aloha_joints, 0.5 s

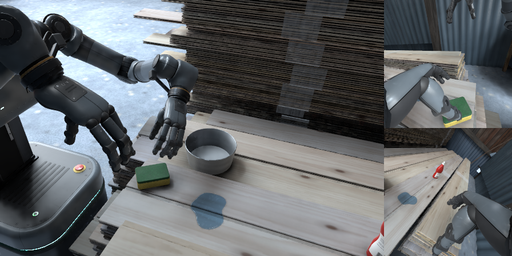R joints 55 66 -19 120 66 -102 50, 561 -228 750, 0 0 -100, 100 0 0, 96, tips 17 -13 122, 29 106 124, 6 107 125, -18 107 121. L joints 34 39 -22 107 90 -72 2, 537 37 554, -34 -46 -82, -61 77 -17, 81, tips 17 2 124, 28 -95 125, 6 -96 125, -17 -96 121. Torso joints 203. Camera 867 -576 1103, -28 76 -58, 94 35 1
[0.597, 0.681, -0.376, 1.859, 1.576, -1.261, 0.041, 0.84, 0.017, 0.002, 0.124, 0.028, -0.095, 0.125, 0.006, -0.096, 0.125, -0.017, -0.096, 0.121, 0.956, 1.147, -0.337, 2.094, 1.158, -1.774, 0.881, 1.00, 0.017, -0.013, 0.122, 0.029, 0.106, 0.124, 0.006, 0.107, 0.125, -0.018, 0.107, 0.121, 0.203]

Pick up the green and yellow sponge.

[0.579, 0.621, -0.405, 1.776, 1.607, -1.244, -0.086, 0.84, 0.017, 0.002, 0.124, 0.028, -0.095, 0.124, 0.006, -0.096, 0.125, -0.017, -0.096, 0.121, 0.957, 1.146, -0.338, 2.093, 1.159, -1.774, 0.881, 1.00, 0.017, -0.013, 0.122, 0.029, 0.106, 0.124, 0.006, 0.107, 0.125, -0.018, 0.107, 0.121, 0.203]
